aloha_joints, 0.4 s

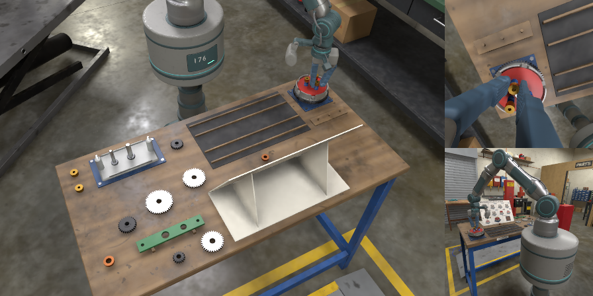R joints -25 46 93 -1 40 -115, 572 254 86, 1 0 -100, -63 -77 0, 18. Torso joints 274. Base. Camera 1384 -624 1084, -55 32 -77, 52 86 -1
[-0.441, 0.798, 1.629, -0.010, 0.706, -2.005, 0.20, 0.274, 0.000, 0.000, 0.000]

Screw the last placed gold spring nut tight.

[-0.452, 0.799, 1.628, -0.001, 0.702, -1.094, 0.00, 0.274, 0.000, 0.000, 0.000]
